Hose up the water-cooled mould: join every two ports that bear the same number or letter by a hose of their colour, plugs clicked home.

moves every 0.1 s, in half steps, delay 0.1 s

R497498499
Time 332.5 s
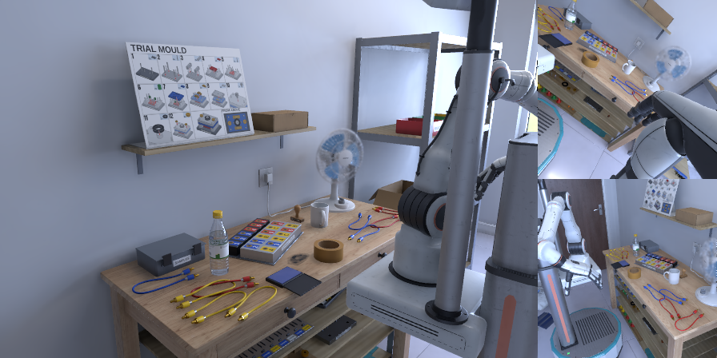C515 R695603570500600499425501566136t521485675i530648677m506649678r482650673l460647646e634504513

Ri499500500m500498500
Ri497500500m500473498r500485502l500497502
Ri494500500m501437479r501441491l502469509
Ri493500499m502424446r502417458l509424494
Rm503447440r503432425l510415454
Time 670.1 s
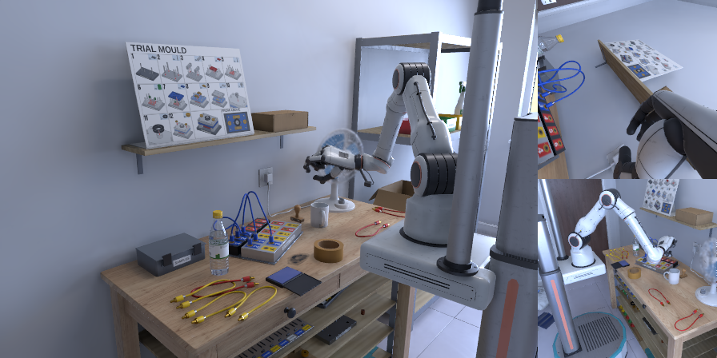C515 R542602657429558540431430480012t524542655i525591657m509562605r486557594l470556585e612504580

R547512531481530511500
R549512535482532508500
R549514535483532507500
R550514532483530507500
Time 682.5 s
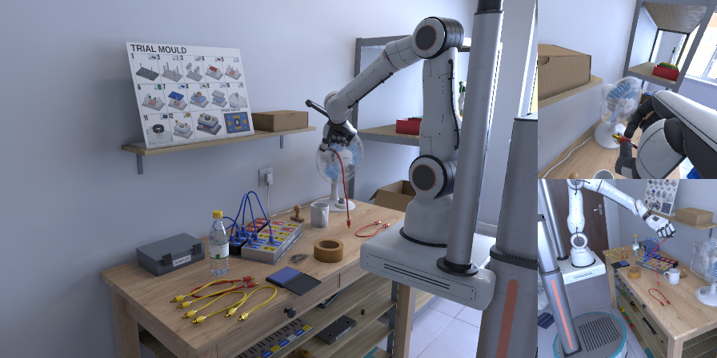C515 R558574655477589539557480580000t526551655i527580657m509565588r486562578l468560571e609478525

hold
hold
hold
hold
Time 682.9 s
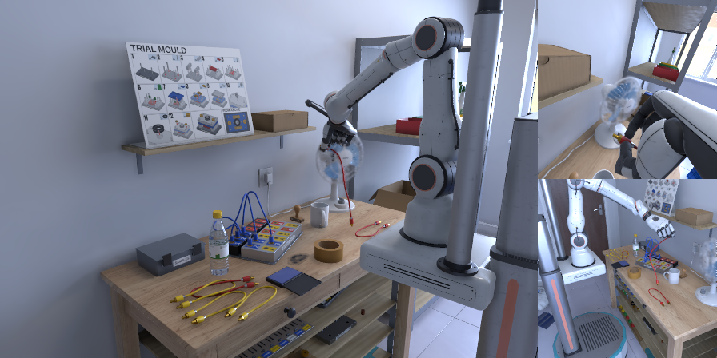C515 R558574655477589539557480580000t525551655i526580657m509564588r486562578l469559571e608478525

hold
hold
hold
hold
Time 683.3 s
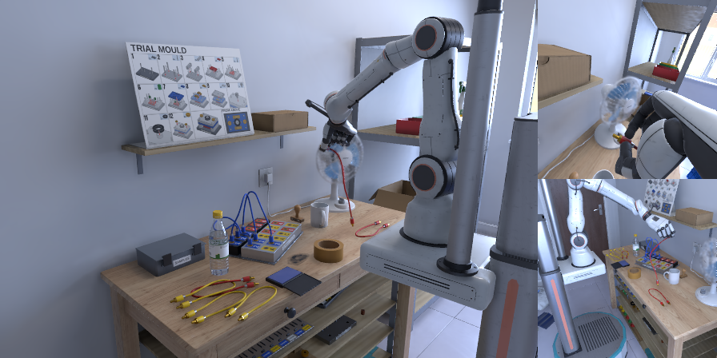C515 R558574655477589539557480580000t525551655i526580657m509564588r486562578l469559571e608478525

hold
hold
hold
hold
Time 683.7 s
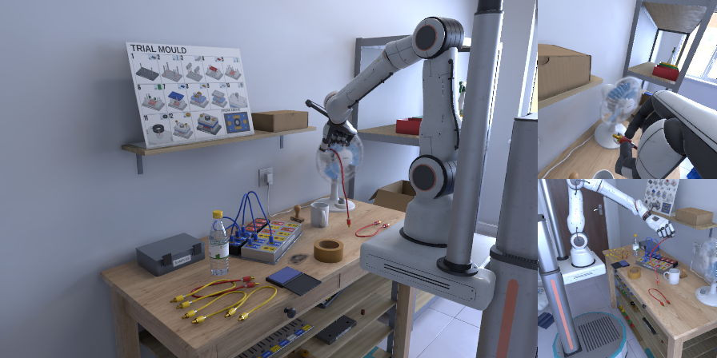C515 R558574655477589539557480580000t525551655i526580657m509564588r486562578l469559571e608478525

hold
hold
hold
hold
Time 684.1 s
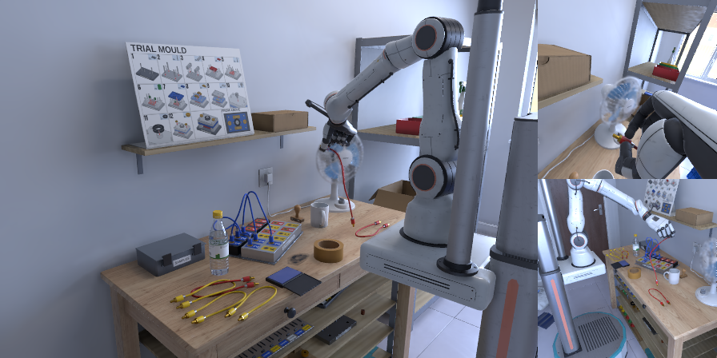C515 R558574655477589539557480580000t525551655i526580657m509564588r486562578l469559571e608478525

hold
hold
hold
hold
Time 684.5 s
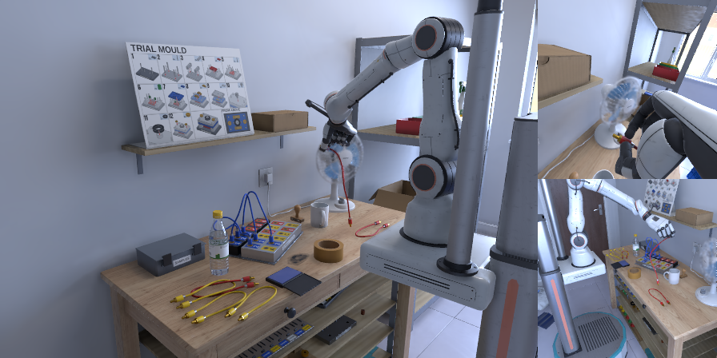C515 R558574655477589539557480580000t525551655i526580657m509564588r486562578l469559571e608478525

hold
hold
hold
hold
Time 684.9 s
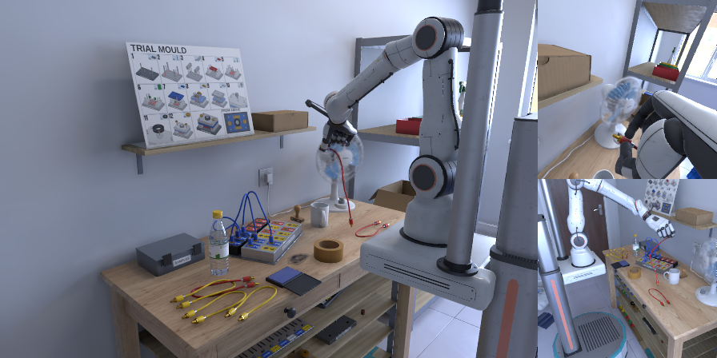C515 R558574655477589539557480580000t525551655i526580657m509564588r486562578l469559571e608478525

hold
hold
hold
hold
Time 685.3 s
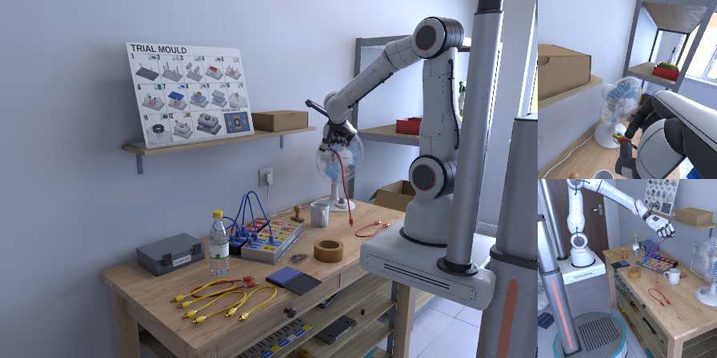C515 R558574655477589539557480580000t525551655i526580657m509564588r486562578l469559571e608478525

hold
hold
hold
R504460498502502499500
R509428500506506499500
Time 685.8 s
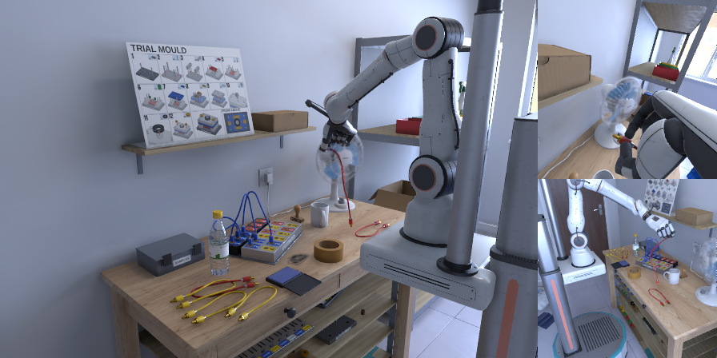C515 R558574655477589539557480580000t525551655i526580657m509564588r486562578l469559571e608478525

R518436499511514499500t502517490i504484490r500500501
R525470504515520499500t502520488i504481488
R525488509522520499500t502523486i502478486
R523492513525516500500t503526485i500476484
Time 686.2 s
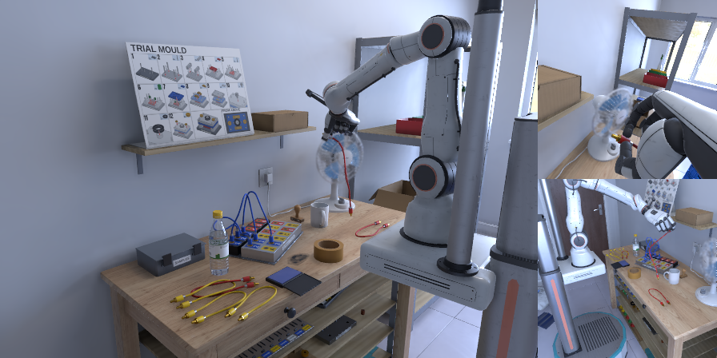C515 R561563656482586548564473572000t525551654i531580657m509564588r486561579l469559572e611478521

R520482519529508498500t506529483i504472481
R518472524531502494500t507530481i505471479
R514462526532496487500
R510460526529490482500
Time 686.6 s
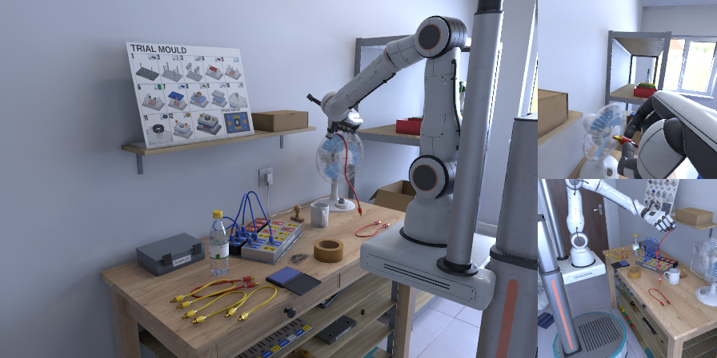C515 R566558661487574566568458560000t522551654i526580658m509564588r486561579l469559572e609478523

R507462526526488477500
R505472522523486476500
R502480520520484475500
R501486515519482476500
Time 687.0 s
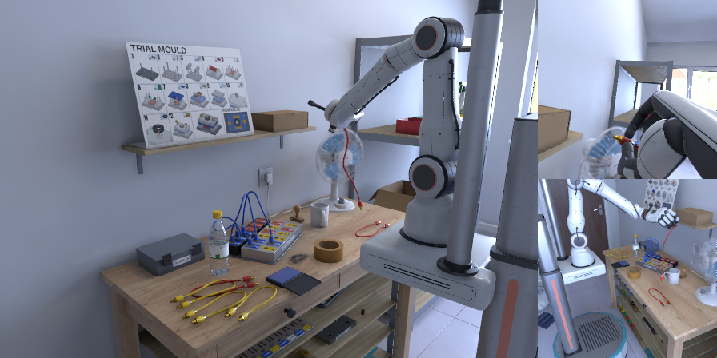C515 R567549668491561579553436556000t522551655i526580658m509564588r486561579l469559572e608478525

R499490510519480476500
R495494507519478476500
R492498502518476479500
R489500497515474482500
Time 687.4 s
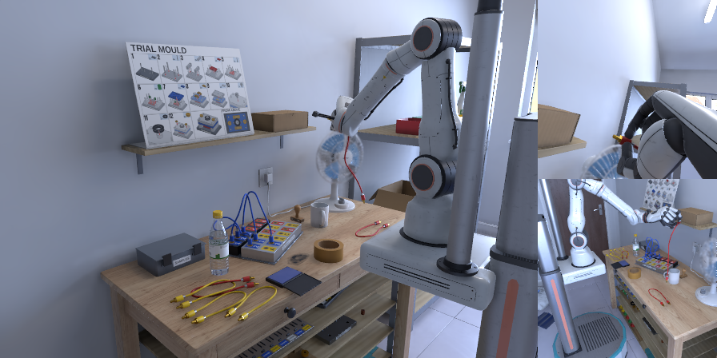C515 R566547671489552585531421553000t522551655i526580658m509564588r486561579l469559572e608478527

R489502492514472483500
R487502489512470484500
R487502484511470487500
R485502481509468488500
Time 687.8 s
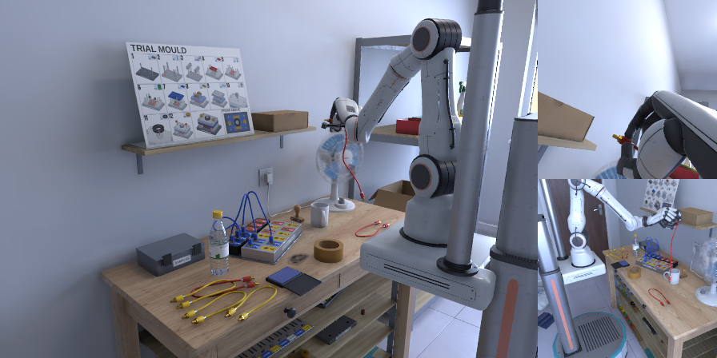C515 R562547670478545586509413548000t523551655i526580658m509564588r486561579l469559572e609478529

R484502475508466489500
R485500472505468493500t507533479i507470480
R484498468503466494500
R485496465502466492500
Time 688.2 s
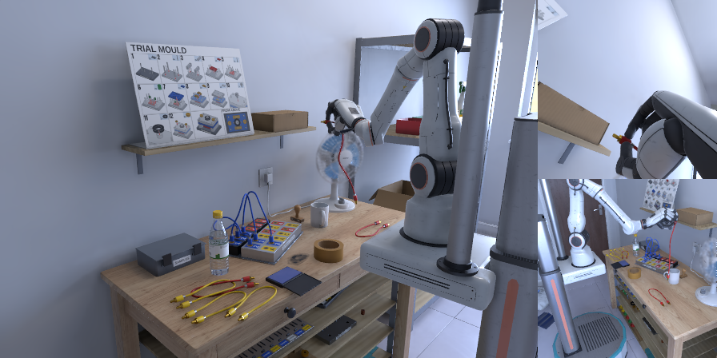C515 R557548663459543580489410543000t524551655i526579657m509564588r486561579l469559572e611478528

R488496461500466491500
R487496459500464491500
R488496457499464489500
R491496455497466486500
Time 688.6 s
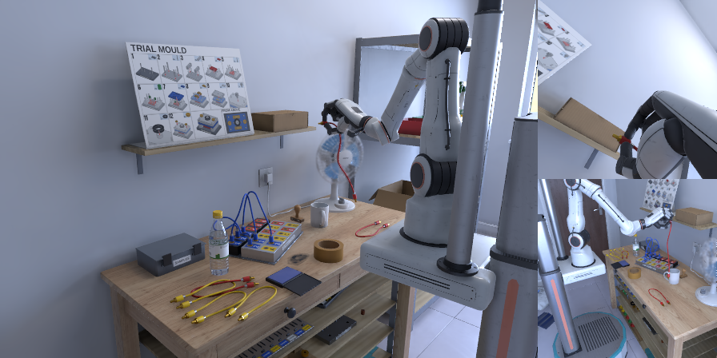C515 R553548655444546569474411538000t524551655i526579657m509564588r486561579l469559572e613478526

R492498452498468483500
R495504453497470481500
R496508452497470479500
R497510454498470476500
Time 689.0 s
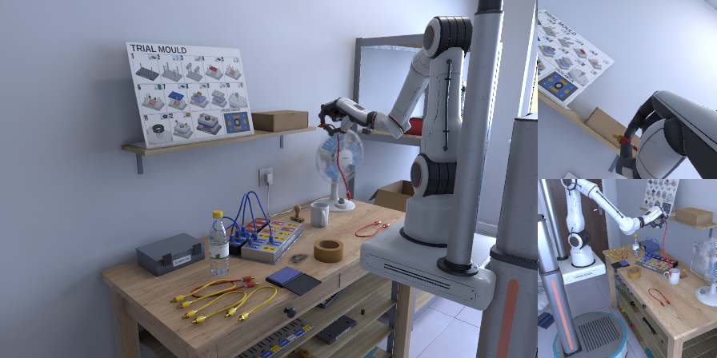C515 R550549644435555553455416531000t524551656i526579657m509564588r486561579l469559572e614478522

R498514455500472475500
R499518457502474474500
R498518462506476474500
R495518466509476475500
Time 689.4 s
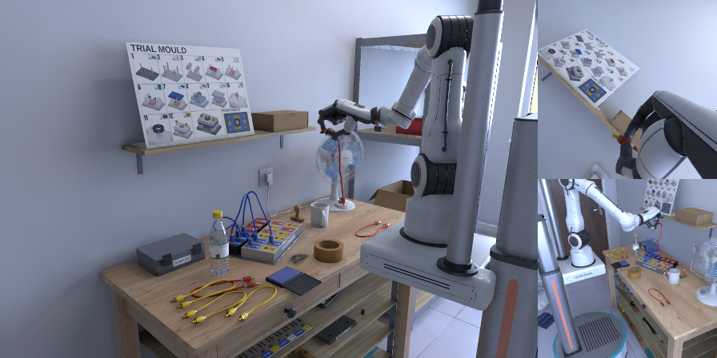C515 R550553633437567540435427520000t524551656i526579657m509564588r486561579l469559572e614477519

R491516471513476474500
R489514476516478475500
R487512480520478478500
R485510481521478479500
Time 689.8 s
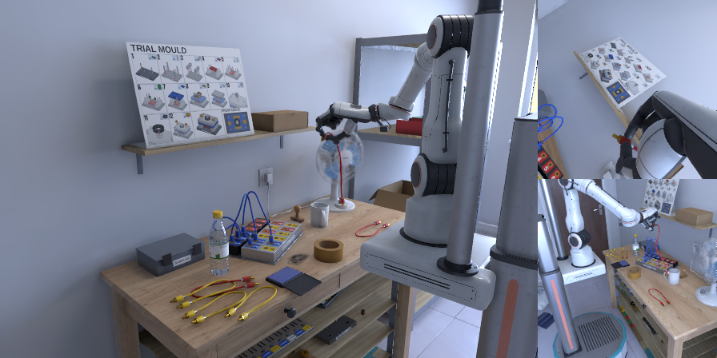C515 R549558626444575537420440500000t524551656i526579657m509564588r486561579l469559572e614477518

R483512482522476481500t507532479i506472481r499500499
R482510485521476484500
R482510485521476484500t507534478i506471480
R481510486524476485500i506471480
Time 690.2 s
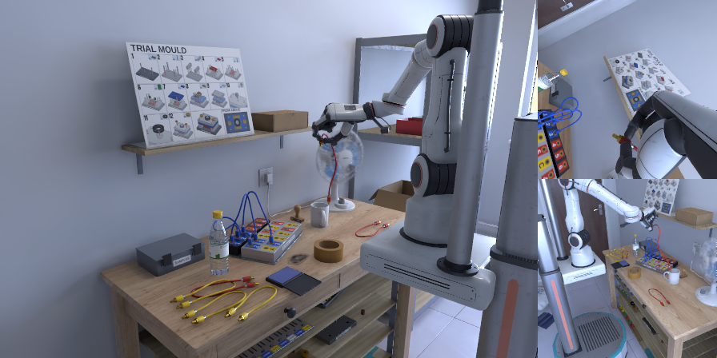C515 R546561623448576540414454477000t525551655i526579657m509564588r485561579l469559572e614477518

R479510487525476486500
R481510490521478488500
R489506492512486493500
hold
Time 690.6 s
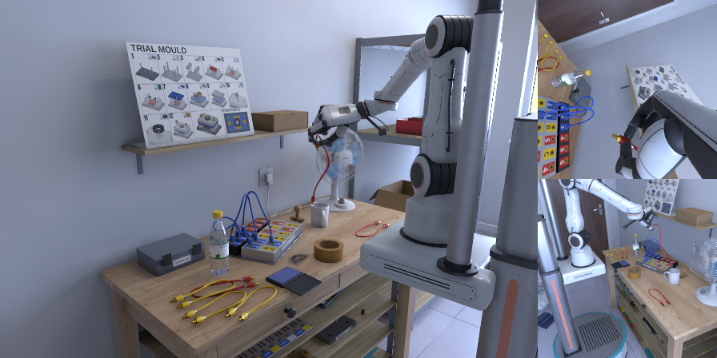C515 R541563620449574544416469455000t525551656i526579657m509564588r485561579l469559572e614477519

Rt507532479i506472481
Rt506529483i505476485m500501499r500501498l500501499
Rt506525486i504480488m500501497r500501497l500501498
R493504495507492496500t505521488i503484491m500501497r500502497l500501498
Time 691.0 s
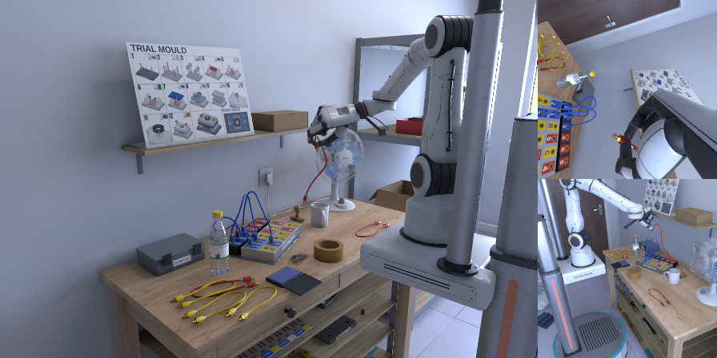C515 R541564620449574544417471452000t525551656i526579657m509564588r485562579l468560571e614477520

R484510491518480492500t505518490i503486493m500500499r500501499l501500500
R476514490524476489500t505520489i503485492m500500502r500500501l501500502
R475516488525474491500t505523487i504482490r500499502l501499502
R474520487523472492500t504526484i504479487m500499502
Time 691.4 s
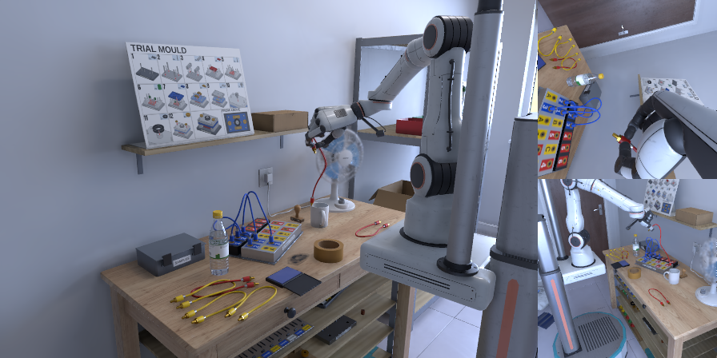C515 R537566619447571546422481440000t527550656i526579657m509565586r486562577l468560570e613478521

R474524487523472492500t504529482i505476486
R473534488522474495500t505532479i506474483l501500501
R473544488520474496500t505535477i507472481
R480552493517482498500
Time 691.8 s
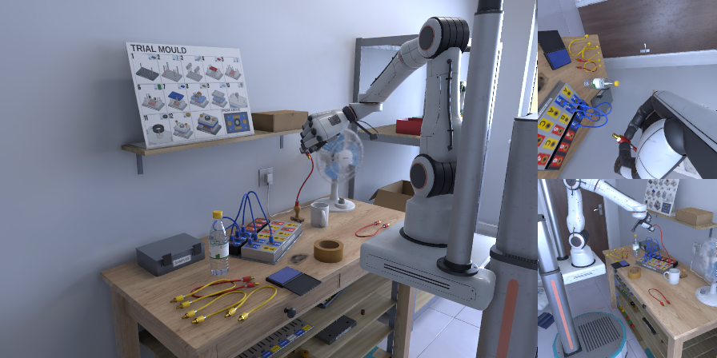C515 R531571616441566547436497423000t527550656i526578657m509564588r486561579l468559571e612478526

R488554495511490499500t505534477
R497550495504494500500
R501538497
R502522499t504533478i506472482
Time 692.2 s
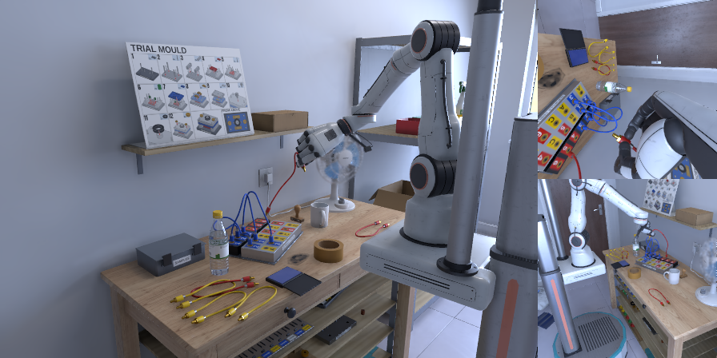C515 R527583615437563546444505417000t527550656i526578657m509564588r486561579l469560572e609479532

Rt504531480i506475484
Rt504528483i505478487
R502498499t503524485i504481490m500501499r499501498l500501499
Rt502520488i503485493
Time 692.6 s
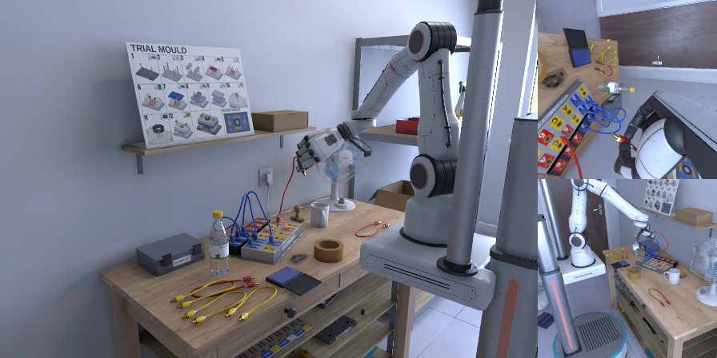C515 R528586615437563546444505417000t527550656i526579657m509564588r486561579l469560572e609479534

Rt502519489i503487494r500500499
Rm500500501l501499501
hold
Ri501486492m500499501r500500501
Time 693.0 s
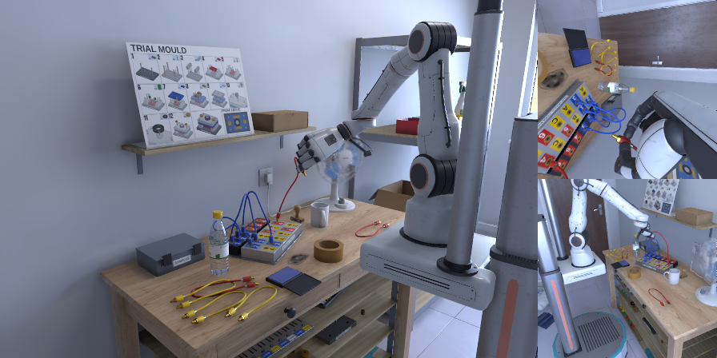C515 R528586615437563546444505417000t527551656i528579658m509565588r486562578l468560571e609479534

hold
hold
hold
hold
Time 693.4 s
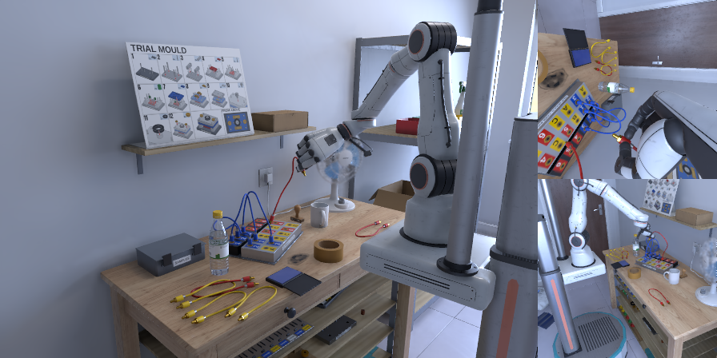C515 R528586615437563546444505417000t526550656i526579658m509564589r486562579l468559572e609479534

hold
hold
hold
hold
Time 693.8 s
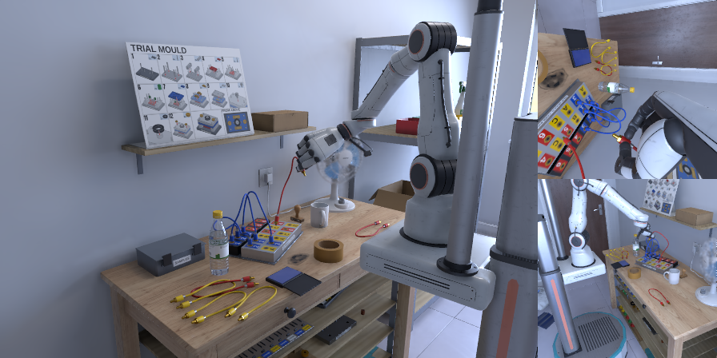C515 R528586615437563546444505417000t526550656i526579658m509564589r486562579l468559572e609479534

hold
hold
hold
hold
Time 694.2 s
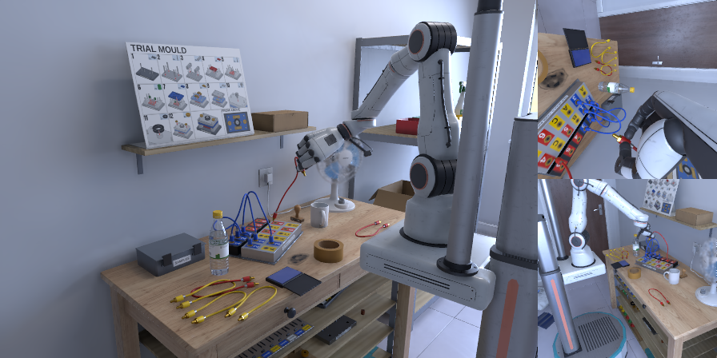C515 R528586615437563546444505417000t526550656i526579658m509564589r486562579l468559572e609479534

hold
hold
hold
hold
